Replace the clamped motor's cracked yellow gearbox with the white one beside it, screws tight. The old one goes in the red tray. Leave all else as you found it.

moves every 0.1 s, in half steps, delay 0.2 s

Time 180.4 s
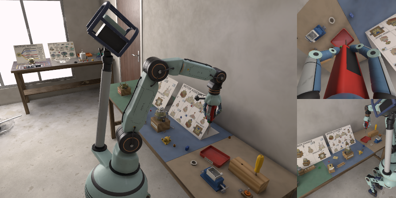C526 R597650492501600501559498580036t500473646i525503645m488523644e513572469

R599516405499544498500
R598514407499538498500
R589516413499530498500
R574528427499518498500
R552536451t499522490i473488484m522480484
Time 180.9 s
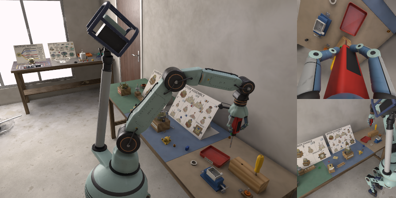C526 R622654467501600500585499552036t500473646i525503645m488524644e535583464

R528536476498502496500
R512532492
R502524499
R500514500
R498506501500500500500
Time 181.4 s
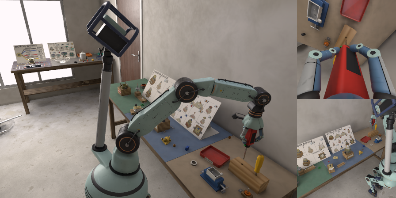C526 R634662455502600500589499545036t500473646i525503645m488524644e547593459

hold
R500498500
hold
Rt499522490i474487484m521480485
hold
hold
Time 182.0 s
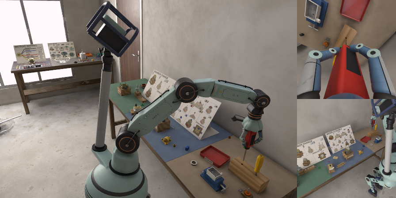C526 R634665455502600499589498545036t500473646i525503645m489524644e547593459

R500506500500492500500
R500514500500484500500
R500522500500482500500
R498524501498488501500
R498526501498494501500
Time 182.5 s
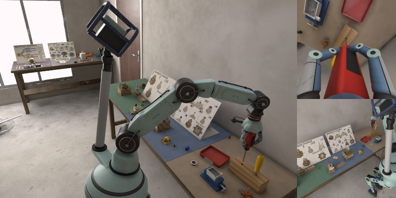C526 R634667455502600500586498551036t500473646i525502645m489524644e547593459

R500526500500498500500
R500538500
R498548501
R498550501t499522490m520481486
R500546500
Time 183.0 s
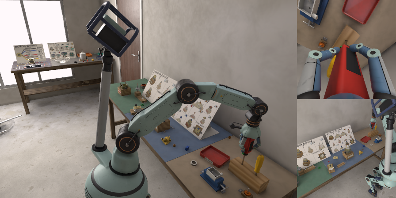C526 R634677455502600499584499555036t500473646i525502645m489524643e548595459

R500534500
R500522500
hold
R497502499
hold
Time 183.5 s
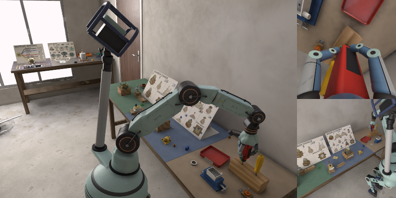C526 R634686455502600499584499555036t500473646i525502645m490524643e550597460

hold
R500500500t499517493i480489489m515486490
Rt500506498i493496497m505495497
Rt500499500i501501500m499500500
Rt500497500i502502500m497501500
Rt500495500i504502500m496502500
Rt500489500i509510500m485504501
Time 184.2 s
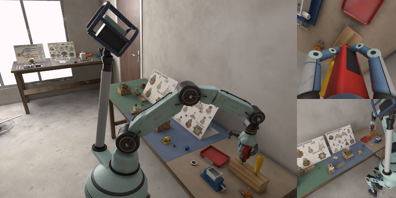C526 R634687455502600499584499555039t500472646i526503645m489525643e550597460

Rt500492500i507512501m480499502
Rt500496500i503511501m485497502
Ri500507501m492494502
Rm496494501
Rm498495501
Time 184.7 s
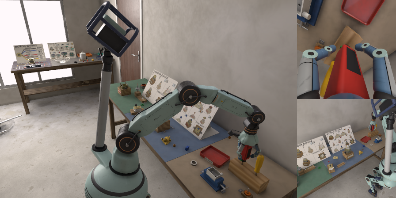C526 R634686455502600499584499555059t500462646i534515646m471526645e551597460

Ri500501500
hold
hold
R500484500
R500462500
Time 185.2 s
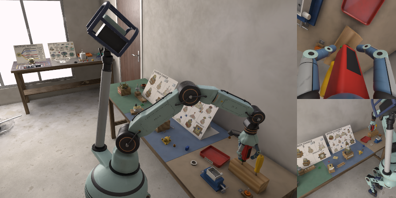C526 R634686455502600499584499555059t500462646i533518647m468519647e551597460

R500438500
R500420500
R500410500500502500500
R496410502500504500500
R484414512501504502500
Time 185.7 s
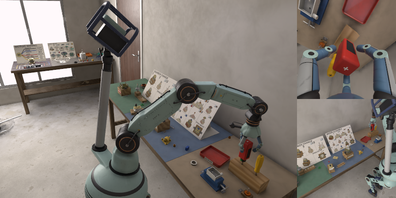C526 R634672455502600499584499555059t500462646i533518647m468519647e548594459

R465430525501506502500
R435470549500506500500
R406514567501506502500
R396538574501506502500
R394544575501506502500
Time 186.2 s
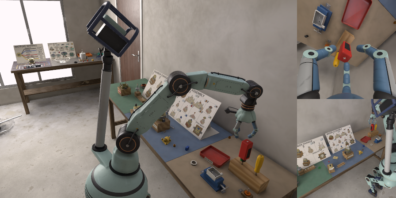C526 R624656463502600499586499550059t500462646i533518647m468519647e538586462

R396544574501506502500
R395544577501506502500
R395544577501506502500
R394544575501506502500
R392546576502506504500
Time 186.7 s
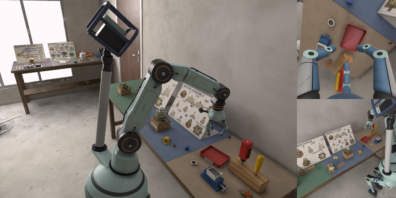C526 R595668483502600499589499545059t500462646i533518647m468519647e517573468

R396544576502506504500
R395544577501506502500
R396542576503506501500
R394544575504506503500
R395546577
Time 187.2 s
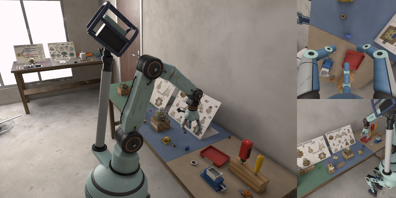C526 R566681504501600499592499540059t500462646i533518647m468519647e504569470

R396548576502504504500
R403548570
R428556554503502501500
R451564537
R478552519
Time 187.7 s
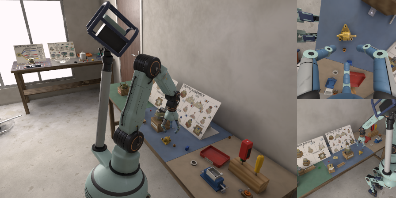C526 R542692522501600499593500537059t500462646i533518647m468519647e502569474

R493540508
R499526503501500502500
R500516500
hold
R500502500
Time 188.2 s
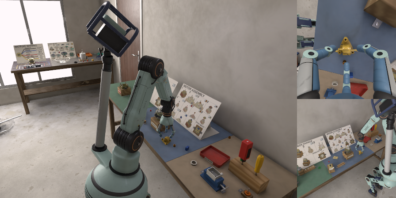C526 R535705527500600500593500536059t500462646i533518647m468519647e507573483

hold
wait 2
R504518498500498500500t500511501i490494500m510493500
R507534497500494500500
R505542497t500512500i489494500m511493500
R502538499t500513500i489494500m511494500
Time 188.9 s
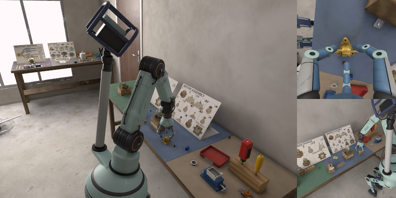C526 R535708527500600500593500538050t500467647i529516647m471517647e508574484

R500524500t500505499i497499499m503499499
Rt500506498i493496497m508495496
Rt500505497i493496496m508494495
Rt500509497i489493496m512492495
Rt500510496m512492495
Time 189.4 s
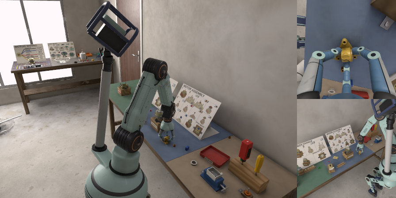C526 R536714526500600500592500539030t500477647i520511646m480512646e512577489

Rt500511496i488493495m513492495
Rt500512495i487493494m514491494
Rt500513495i486492493m515490493
hold
Rt500514494i484491492m517489491
Rt500515493i483490491m518488490
hold
Rt500517493i481489490m519487489
Rt500517492i480488489m520486488
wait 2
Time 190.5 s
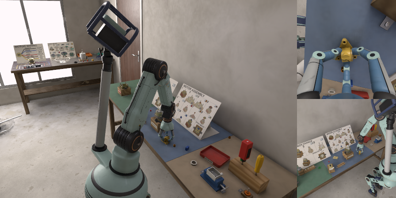C526 R536714526500600500592500539027t500479646i518511646m481511646e512577489

R502484499
R505466497
R524452486
R550448474
R580458460
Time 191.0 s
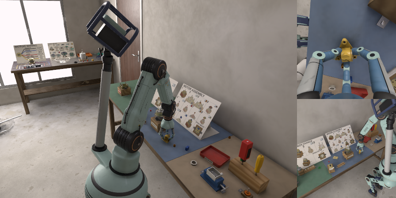C526 R537710526500600500592500539027t500479646i518511646m481511646e510576486

R601476448t500520491i478486487m523485486
R612484442t500522489i476485485m526483483
R618486440499500498500t500524487i473483482m528482480
R614486442
R614486442m528482481
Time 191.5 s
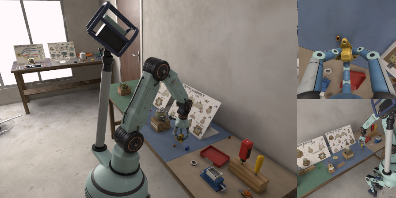C526 R561701513499600501592501539027t500479646i518511646m481511646e513574479

R616488441
R615488439
R611488441
R605494446
R582514459
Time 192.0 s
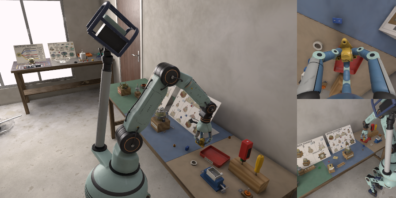C526 R592697497499600501592501539026t500479646i518511646m482511646e526580476

R557532471
R531536485
R511530495
R502522499t500521489i476485485m524483484
R500514500499500498500t500517492i482487489m519485488
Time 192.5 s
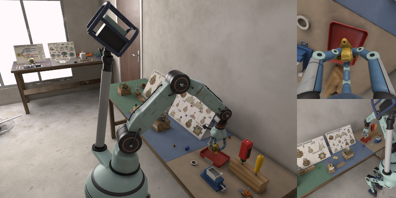C526 R608702489499600501592501539026t500479646i518511646m482511646e539588474

hold
hold
hold
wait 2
R500508496
R502518490
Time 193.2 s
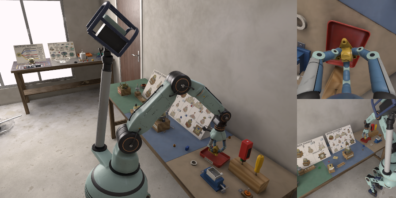C526 R608705488500600500592500539027t500478646i519510646m482511646e540590474

R503528488
R504534489
R502532495
R499526498
hold
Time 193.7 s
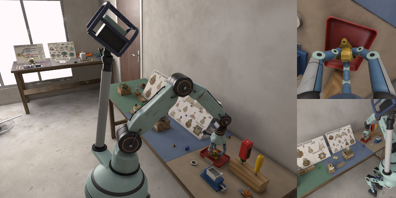C526 R608711486500600500592500539027t500478646i519510646m481511646e543592474

R500502500
Ri482488490m519485489
hold
R500502500
R500506500
R500510500t500519491i480487489m521485488
R500500500t500521489i478485486m523483485
Rt500522489i477485485m524483484
hold
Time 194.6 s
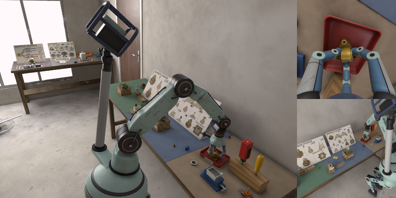C526 R608714486500600500592500539027t500478646i518510646m481511646e544594474

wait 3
Rt500517492i482488490m519486489
Rt500506498i494496497m507495497
Rt500499500i501500500m499500500
Rt500497500i503502500m497502500
Rt500495500i504502500m496502500
Rt500491500i508505500m492505500
Rt500492500m493504500
Rt500496500i505503500m496503500
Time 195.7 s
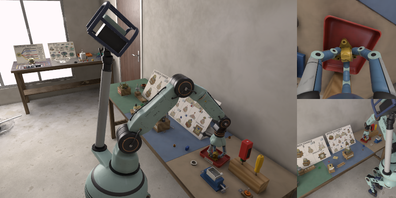C526 R608714486500600500592500539033t500475647i521512646m479512646e544594474

hold
hold
R500498500
R500488500
R500472500
R500452500
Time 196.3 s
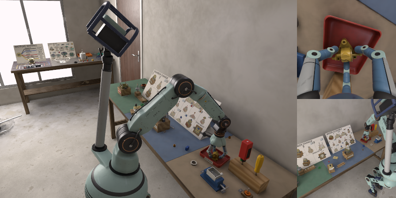C526 R608714486500600500592500539048t500468647i528516646m473516647e544594474

R500434500
R500420500
R500412500
R500414500
R500426500
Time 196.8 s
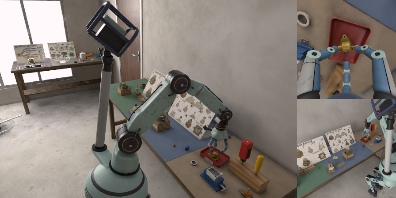C526 R608699486500600500592500539048t500468647i528516646m473516647e538587473

R500446500
R500464500
R500484500
hold
hold
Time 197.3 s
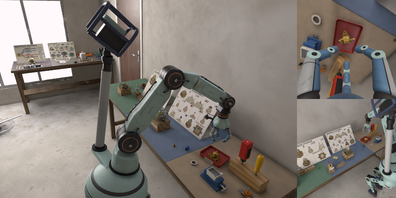C526 R608682486500600500592500539048t500468647i528516646m473516647e531582471

hold
hold
hold
hold
hold
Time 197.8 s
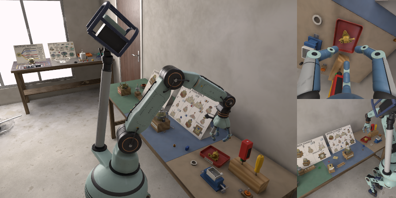C526 R608681486500600500592500539048t500468647i528516646m473516647e531582471

hold
hold
hold
hold
hold
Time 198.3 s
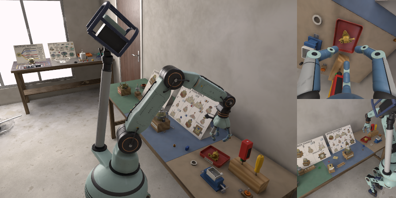C526 R608681486500600500592500539048t500468647i528516646m473516647e531582471

done
